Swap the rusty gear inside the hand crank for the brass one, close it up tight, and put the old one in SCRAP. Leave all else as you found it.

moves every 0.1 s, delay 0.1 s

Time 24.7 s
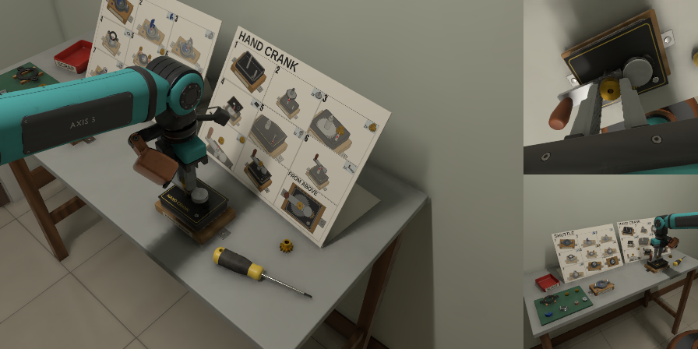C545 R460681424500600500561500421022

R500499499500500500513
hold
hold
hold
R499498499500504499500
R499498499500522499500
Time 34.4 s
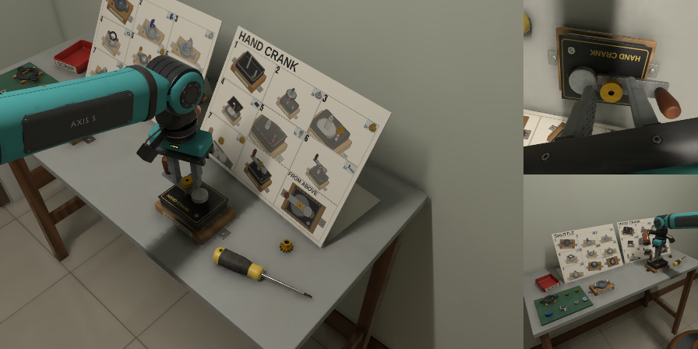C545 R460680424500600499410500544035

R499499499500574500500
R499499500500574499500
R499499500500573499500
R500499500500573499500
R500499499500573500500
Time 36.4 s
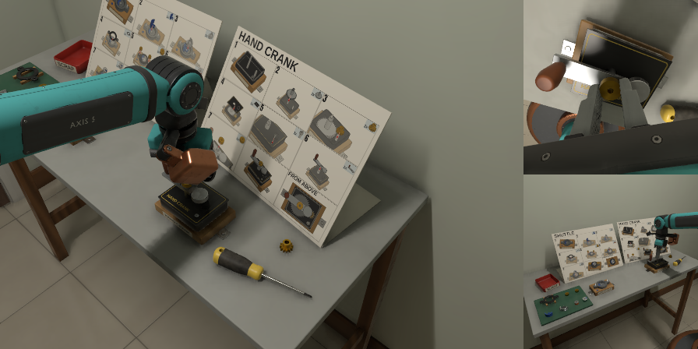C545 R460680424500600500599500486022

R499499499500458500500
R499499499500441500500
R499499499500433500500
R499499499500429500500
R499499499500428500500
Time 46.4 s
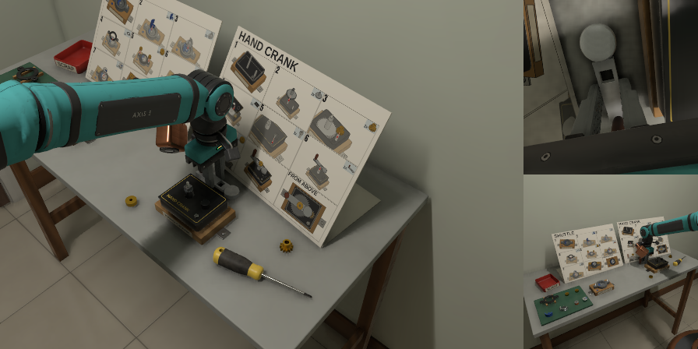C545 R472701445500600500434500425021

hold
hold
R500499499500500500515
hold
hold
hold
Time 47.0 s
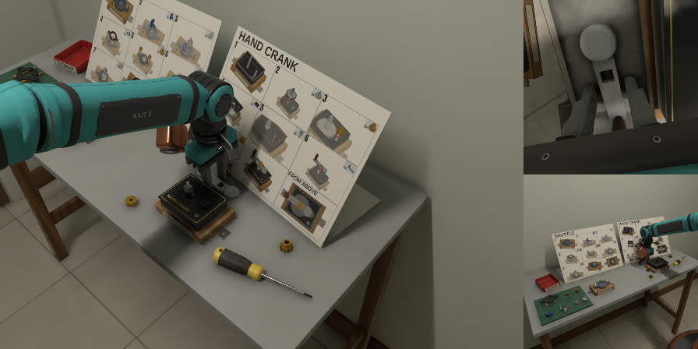C545 R472701445500600500434500425036

R499493499
R499482498
R499467496501505499497
R499452491503514498500
R498446485505524497494
R497449479506533497500
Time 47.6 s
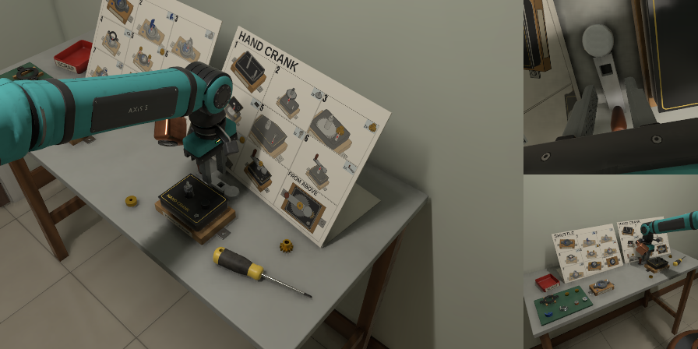C545 R472694444501600500431501428033

R496459475507539497496
R496469473507543498500
R495477471507544499496
R495483471506544500500
R494487471505544502496
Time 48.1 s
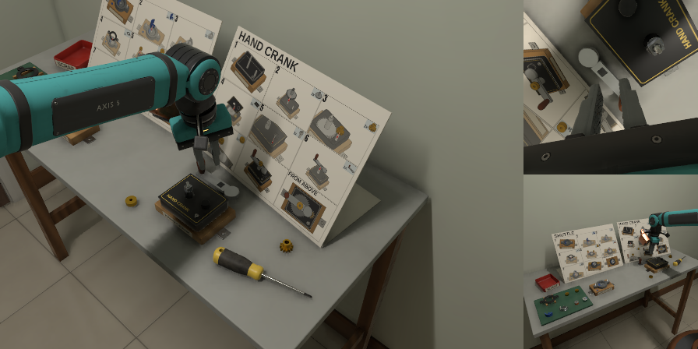C545 R470679436506600507405508470021

R494491471504545503500
R494494470503545504500
R494497470502545504500
R494499470501544505500
R494502470500544505500
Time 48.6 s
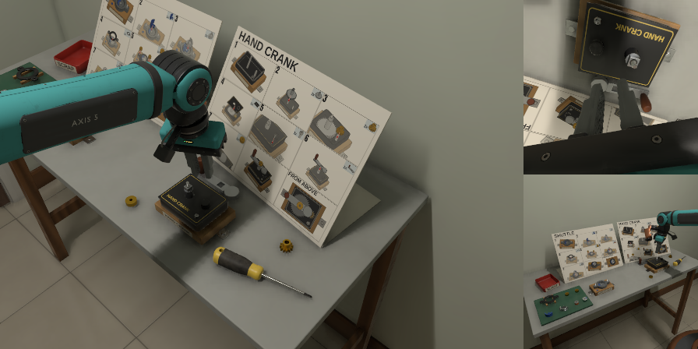C545 R468675425507599508405504530017

R494506469498544506497
R493510469497544506500
R494515473496539506500
R494519478496531505500
R496521485497521503500
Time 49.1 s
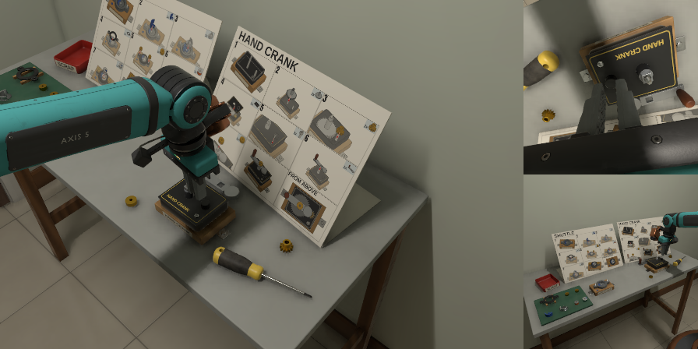C545 R466678413503600503437499577014

R497521492
R498520496
R499518498
R499514499
hold
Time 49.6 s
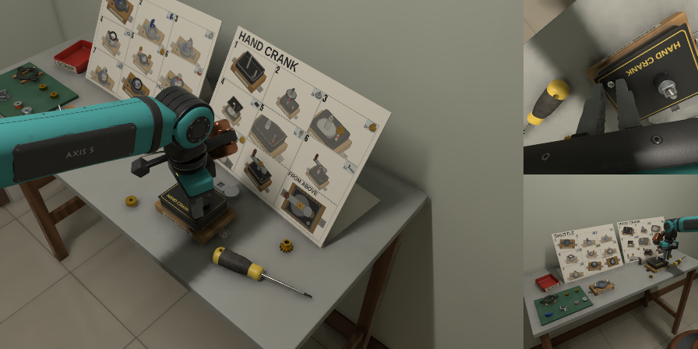C545 R465686410500600500452500588014

hold
hold
R500500499
hold
hold
hold
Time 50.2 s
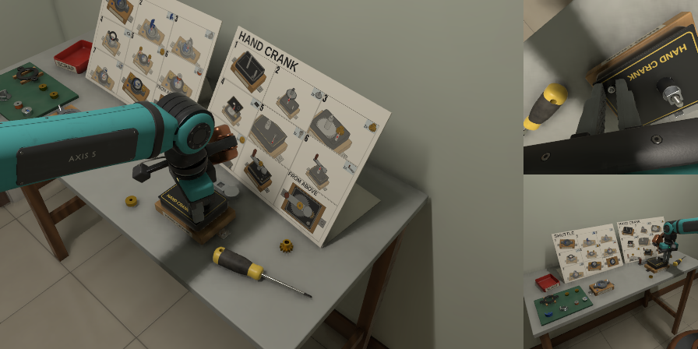C545 R466689410500600500452500588014

R499499500500500500486
hold
hold
hold
R500499499500497500500
R500499499500478500500
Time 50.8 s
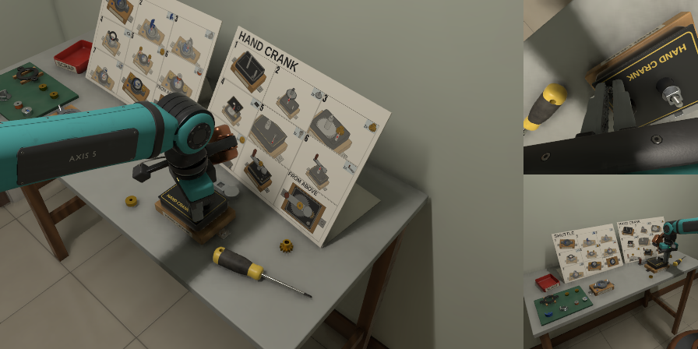C545 R465689410500600500452500588007

R500499499500457500500
R500499499500439500500
R500499499499430500500
R500499499500427500500
R499499499500426500500
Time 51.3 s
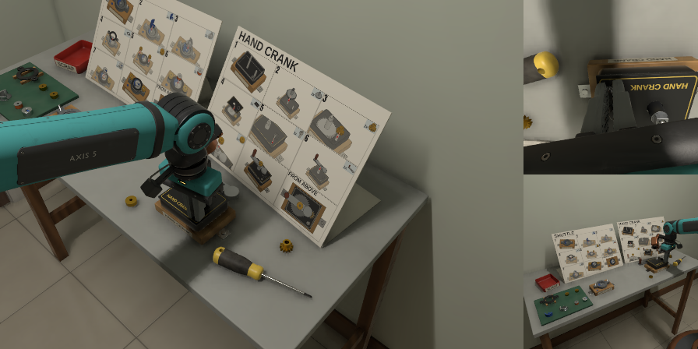C545 R466689410500600500409500542007

R499499499500426500500
R499499499500426500500
R499499499499426500500
R499499499499426500500
R499499499499425500500
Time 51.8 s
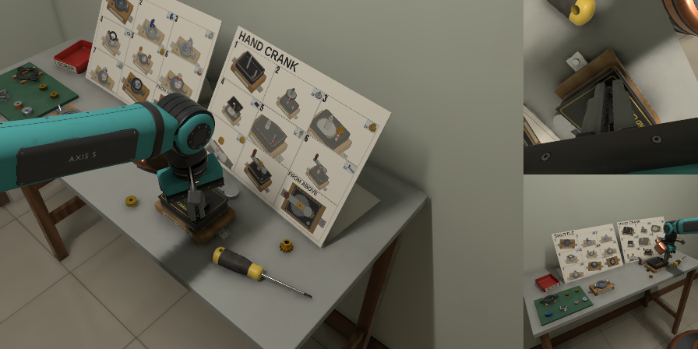C545 R466689410501600501415501448007

R499499499499425501500
R499499499499425501500
R499499499499426500500
R499499499499426500500
R498499499499429500500
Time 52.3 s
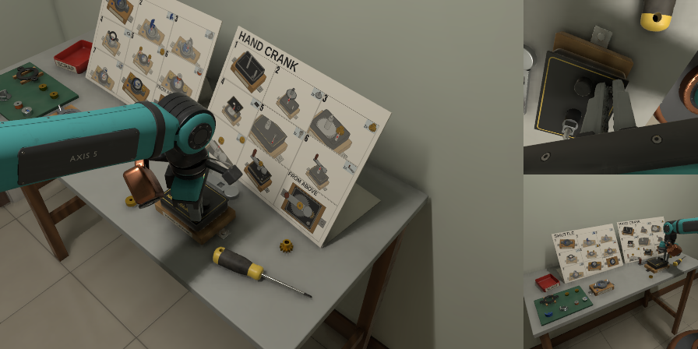C545 R466689410500600501498501400007

R498499499499447500500
hold
hold
hold
hold
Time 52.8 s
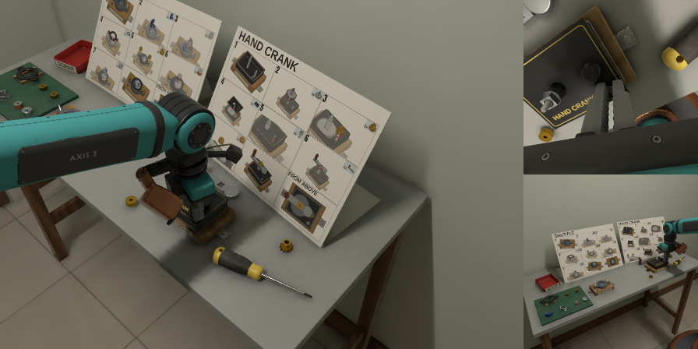C545 R466689410501600500551500414007

hold
R499499498500500500510
R499499498500500501507
hold
hold
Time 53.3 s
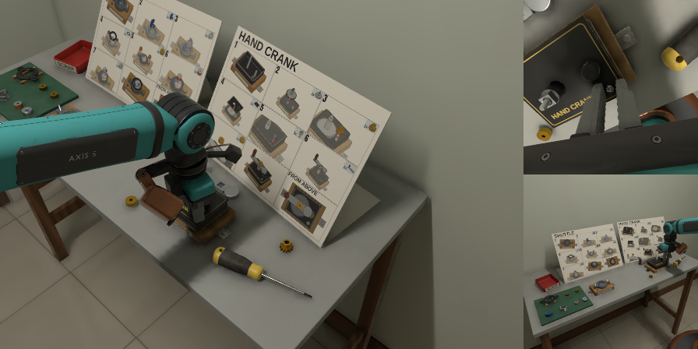C545 R466689410500600500552500415014

R499499500500504500500
R499499500500523500500
R499498499500546500500
R499499499500564500500
R500499499500573500500
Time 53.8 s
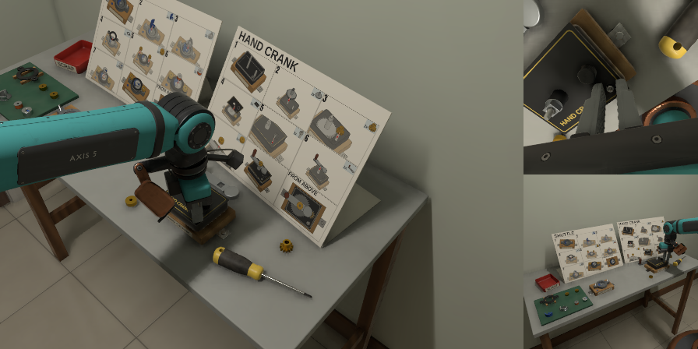C545 R466689410500600500527500404014

R499499499500576500500
R500499500500578500500
R499499500500578500500
R499499500500578500500
R499499499501578499500
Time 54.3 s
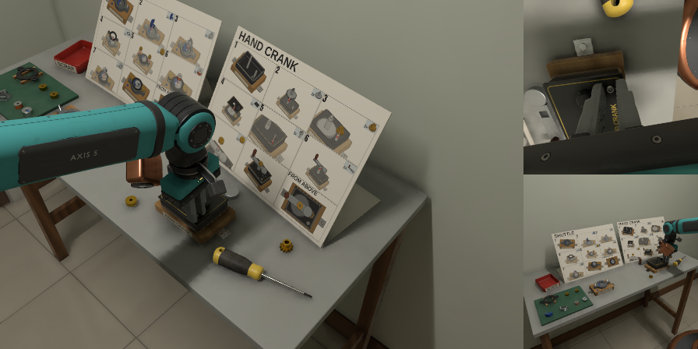C545 R466689410500600499432499426014

R499498499501578499500
R500498499501578499500
R500499499501578500500
R500499499500578500500
R499499499500578500500
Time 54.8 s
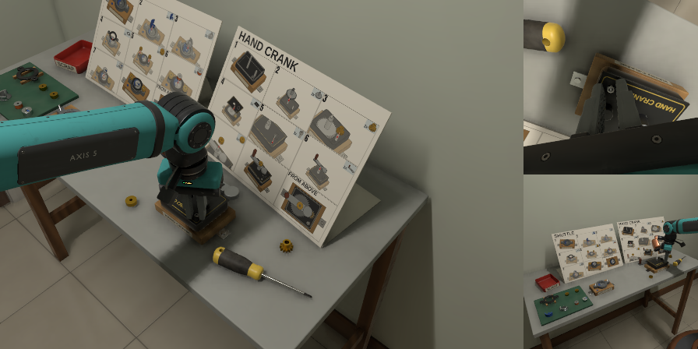C545 R466689410500600500402500521014

R499499499500578500500
R499499500500578499500
R499499500500578499500
R499499500500577499500
R499499499500577499500
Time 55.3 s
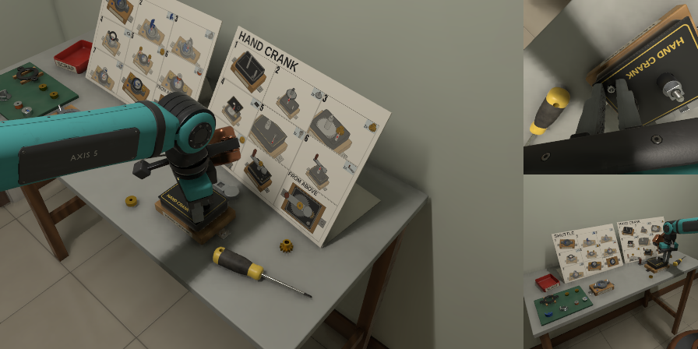C545 R466689410500600500469500595014

R499499499500578499500
R500499499500578500500
R500499499500578500500
R500499499500578500500
R499499500500578500500
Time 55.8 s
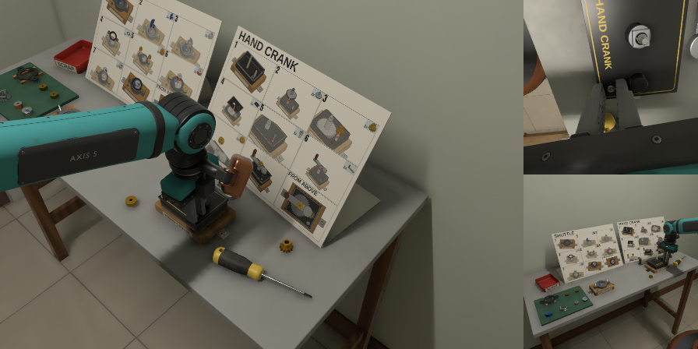C545 R466689410500600500566500575014

R499499500500578500500
R499499500500578500500
R499499499500578500500
R500499499500574500500
R500499499500555500500
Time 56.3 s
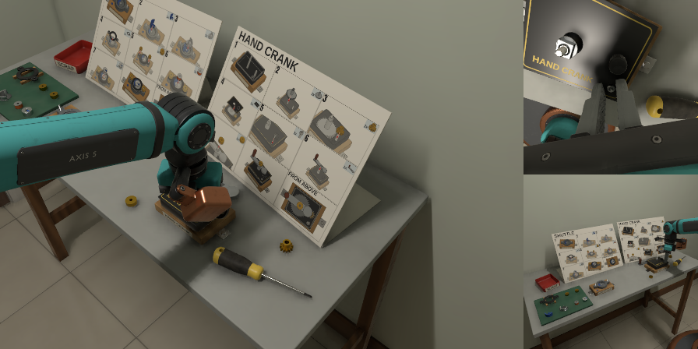C545 R465689410500600500598500481014

hold
hold
R499498500500504500486
hold
hold
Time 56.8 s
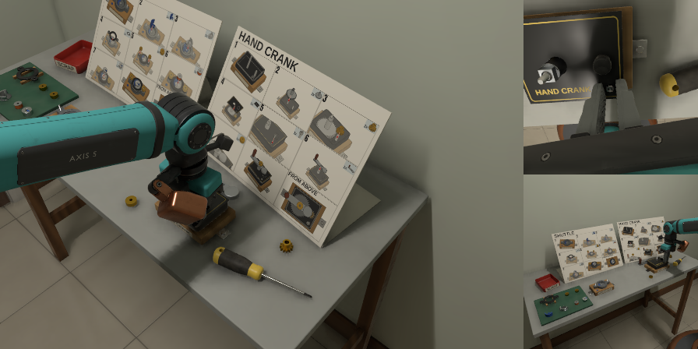C545 R466689410500600500584500446008

hold
R499499499500496500500
R499499499500477500500
R499499499500455500500
R499499499500437500500
R499499499500428500500
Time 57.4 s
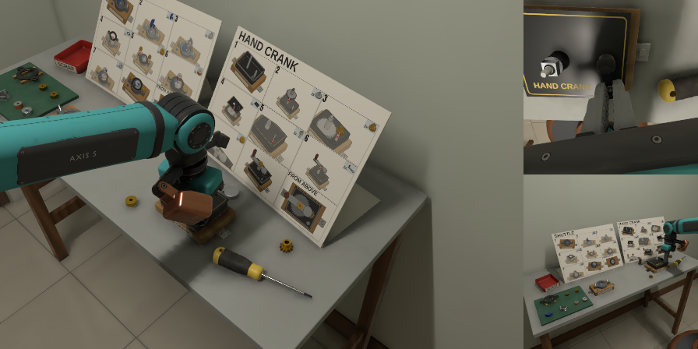C545 R466689410500600500593500462008

R499499499500424500500
R499499499500422500500
R499499499500422500500
R499499499500422500500
R499499499500422500500
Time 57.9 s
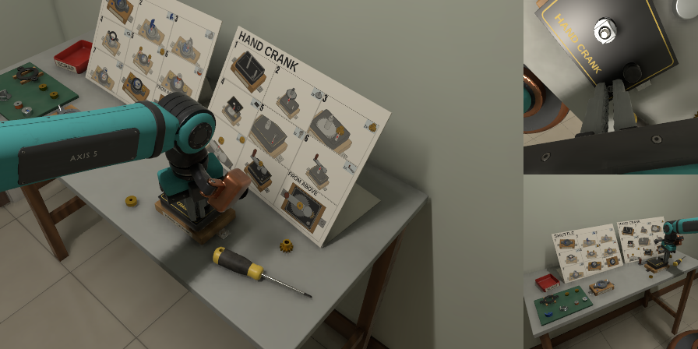C545 R466689410500600500582500557008

R499499499500422500500
R499499499500422500500
R499499499500422500500
R499499499500421500500
R499499499500421500500
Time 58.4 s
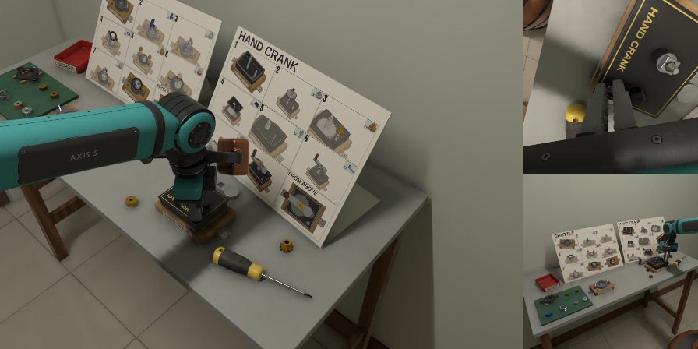C545 R466689410500600500493500600008

R499499499500422500500
R499499498500422501500
R499499498499422501500
R499499498499422501500
R499499498499422500500
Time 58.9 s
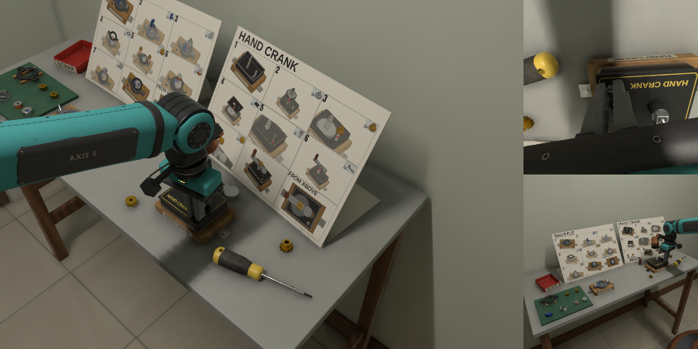C545 R466689410501600500410500544008

R499499498499422500500
R499499498499422500500
R499499498499422500500
R499499498499422500500
R499499498499422500500
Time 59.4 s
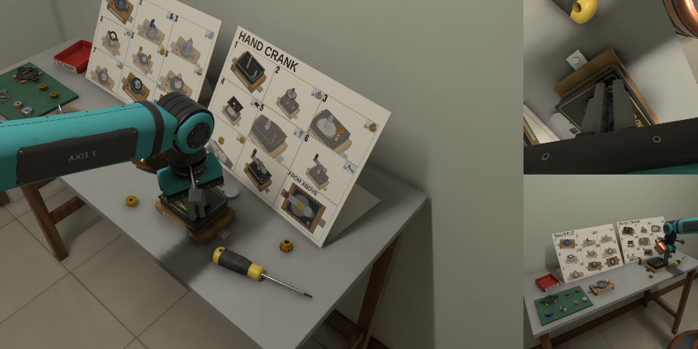C545 R466689410501600500417501445008

R499499498499421500500
R500499498499421500500
R500499498499422500500
R500499498499426500500
R500499499499445500500
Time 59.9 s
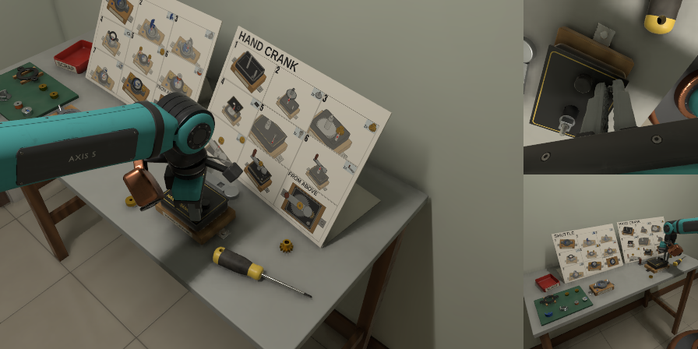C545 R465689410500600501506501400008

hold
hold
hold
hold
hold
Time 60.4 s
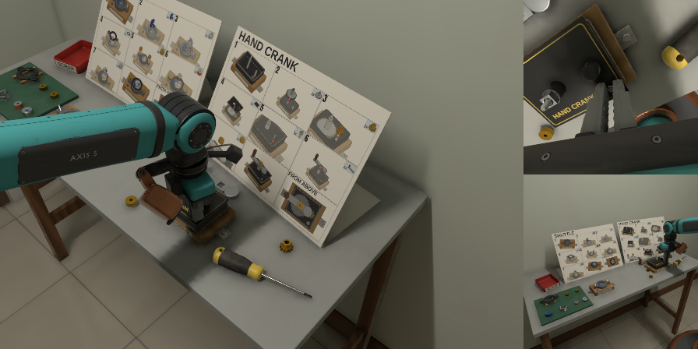C545 R466689410500600500551500414008

R500499499500499499510
R500499499500500499507
hold
R499499499500500500500
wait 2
R499499499500504500500
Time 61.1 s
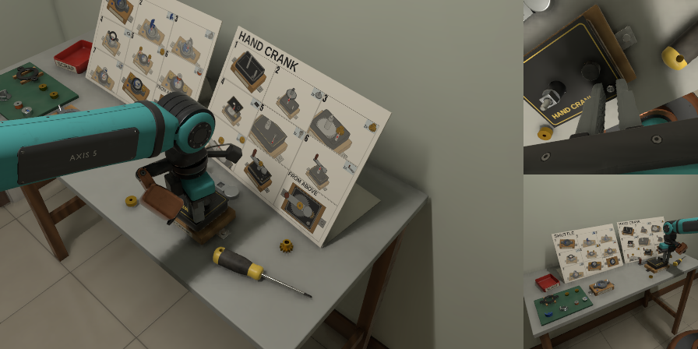C545 R466689410500600500552500414015

R500498499500523500500
R500499499500546500500
R500499499500564500500
R499499499500573500500
R499499500500576499500
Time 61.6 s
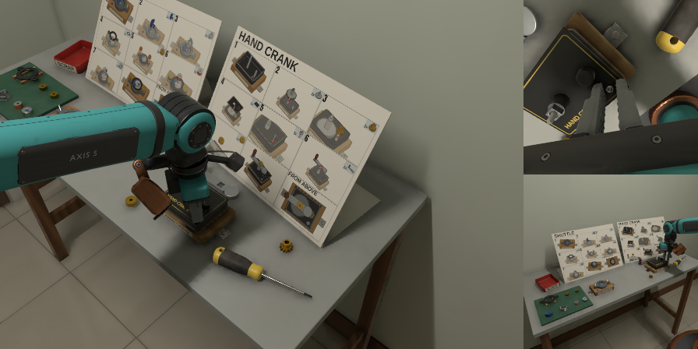C545 R466689410500600500518500402015

R499499500500577499500
R499499500501578499500
R500499499501578500500
R500498499501578500500
R500498499501578500500
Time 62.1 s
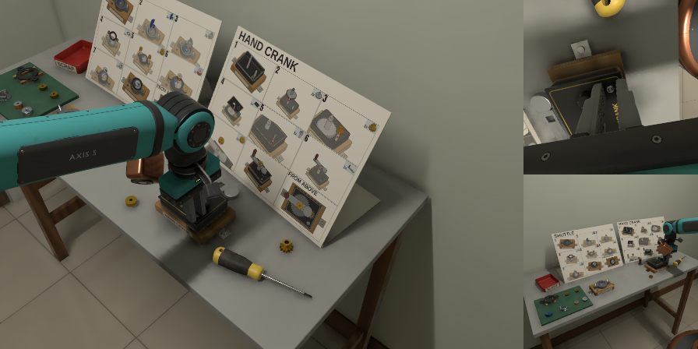C545 R465689410500600500425500434015

R499499499501578500500
R499499499500578500500
R499499499500578500500
R499499500500578499500
R499499500500578499500
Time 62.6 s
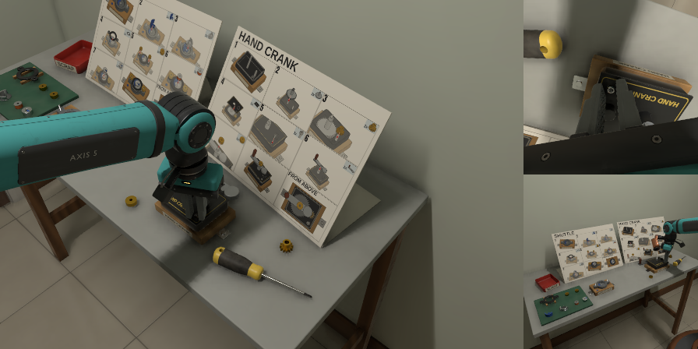C545 R466689410500600500405500531015

R499499499500578499500
R499499499501577499500
R500499499500577499500
R500499499500578499500
R500499500500578500500
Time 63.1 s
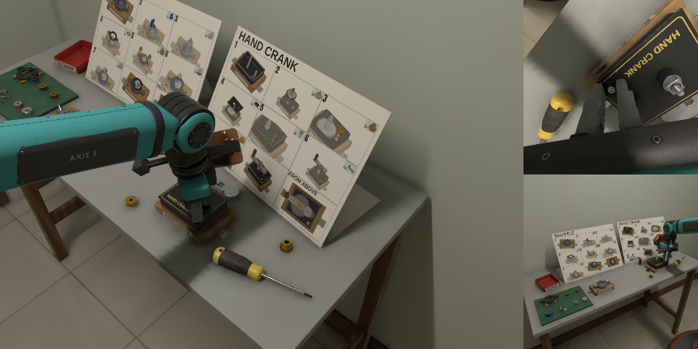C545 R465689410500600500479500598015

R499499500500578500500
R499499500500578500500
R499499499500578500500
R499499499500578499500
R499499499500578499500
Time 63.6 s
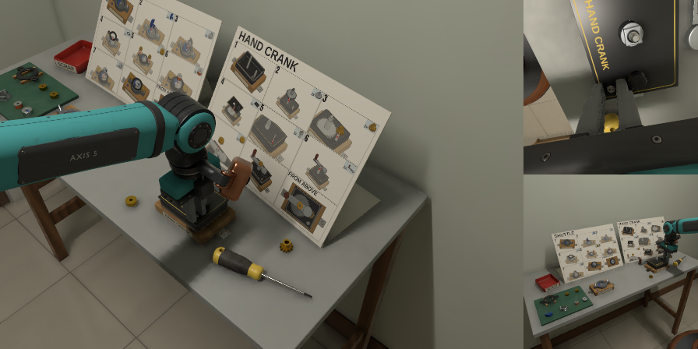C545 R466689410500600500574500568015

R499498499500578500500
R500499500500578500500
R500499500500574500500
R500499500500555500500
hold
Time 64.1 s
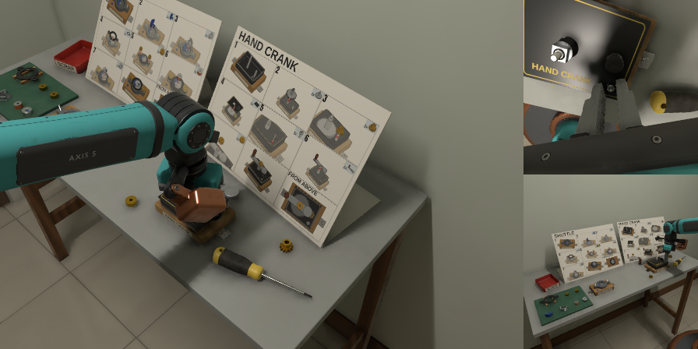C545 R466689410500600500596500471015

hold
R499499499500504500485
hold
hold
hold
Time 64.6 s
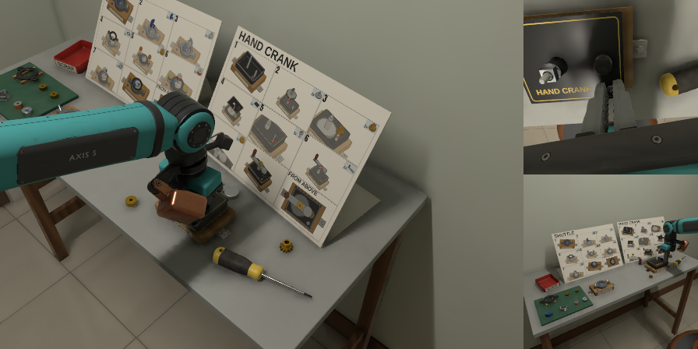C545 R466689410500600500584500446007

R499499499500496500500
R499499499500477500500
R499499499500455500500
R499499499500437500500
R499499499500427500500
R499499499499424500500
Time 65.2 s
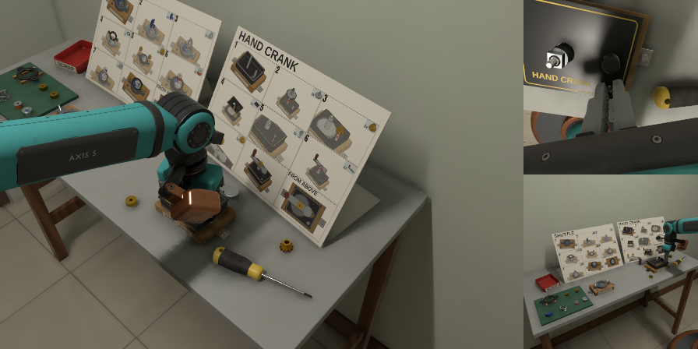C545 R466689410500600500598500479007

R499499499499422500500
R499499499500422500500
R499499499500421500500
R499499499500422500500
R499499499500422500500
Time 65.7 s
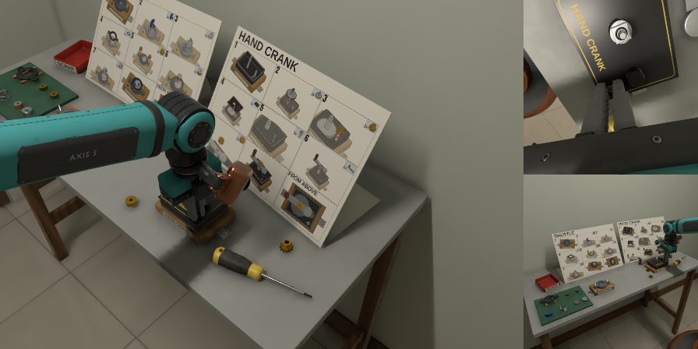C545 R466689410500600500569500572007

R499499499500422500500
R499499499500421501500
R499499499500421501500
R499499499500421501500
R499499499500422500500
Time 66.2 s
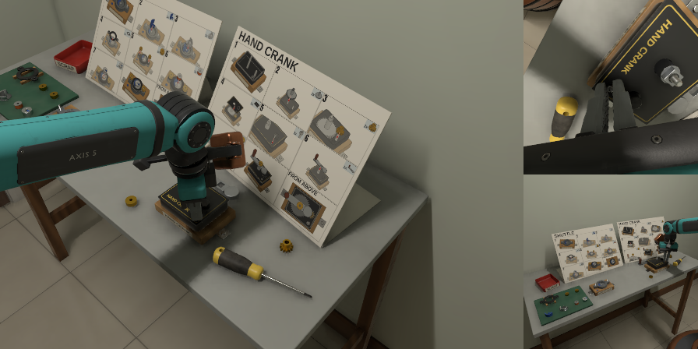C545 R466689410500600500472500596007

R499499498500422500500
R499499498500422500500
R499499498499422500500
R499499498499422500500
R499499498499422500500
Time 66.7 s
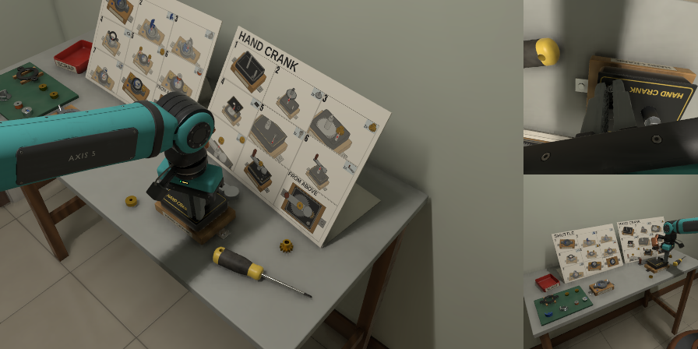C545 R466689410501600501403501525007

R499499498499422501500
R499499498499422501500
R499499498499422500500
R499499498499422500500
R499499498499422500500
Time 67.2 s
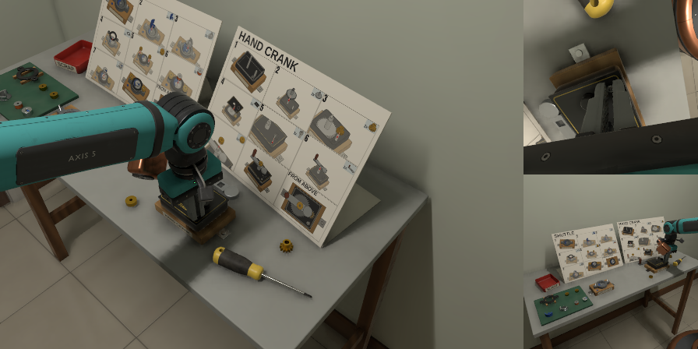C545 R466689410500600501430501429007

R499499499499422500500
R499499499499422500500
R499499499499425500500
R499499499499445500500
R499499499499467500500
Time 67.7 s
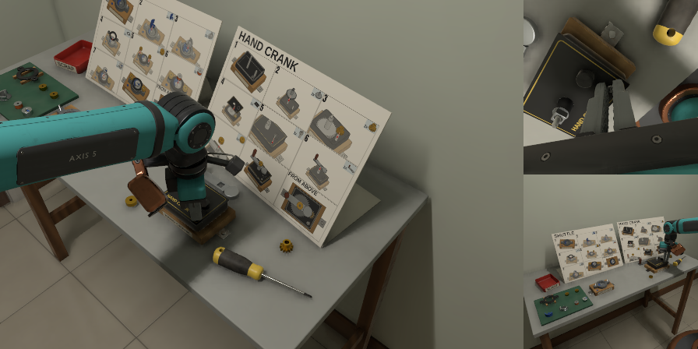C545 R466688410500600501526501403007

hold
hold
hold
hold
R499499499500500500510
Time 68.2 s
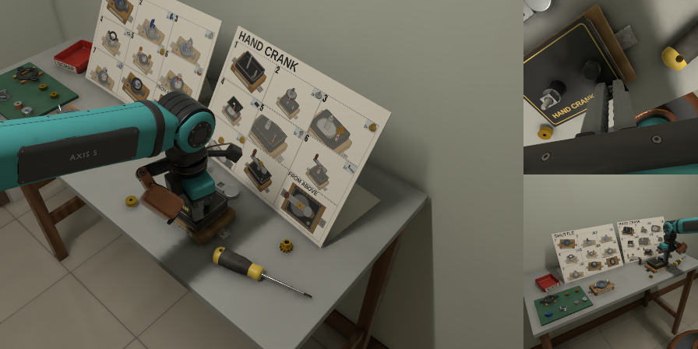C545 R466688410500600500552500415007

R499499499500501500507
hold
R500499499
R500499499500504500500
R500499499500523500500
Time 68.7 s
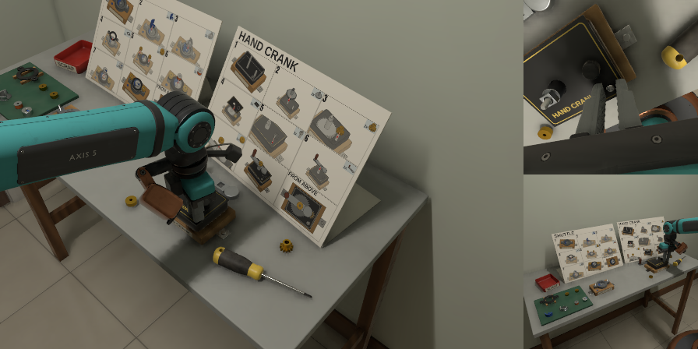C545 R465688410500600500552500414014

R499499499500545500500
R499499499500564499500
R499499500500573499500
R500499500500576499500
R500499500501577500500
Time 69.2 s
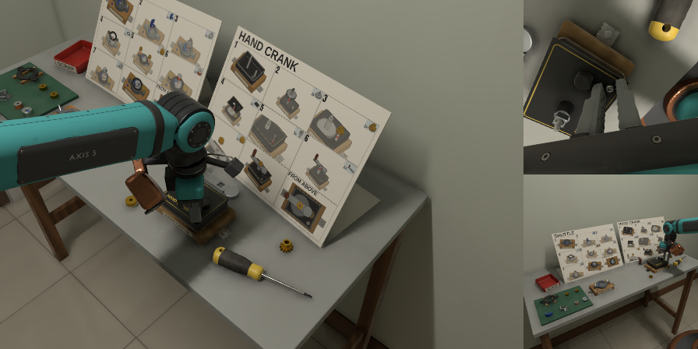C545 R465689410500600499498499400014

R500499499501578500500
R499498499501578500500
R499498499501578500500
R499499499501578500500
R499499499501578500500
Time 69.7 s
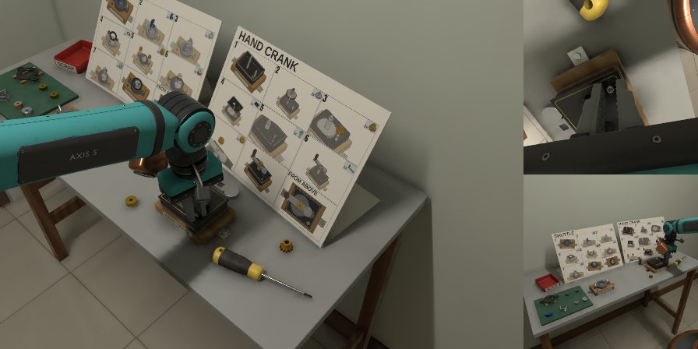C545 R466688410500600500413500451014

R499499499500578500500
R499499499500578499500
R500499499500578499500
R500499500500578499500
R500499500500578499500
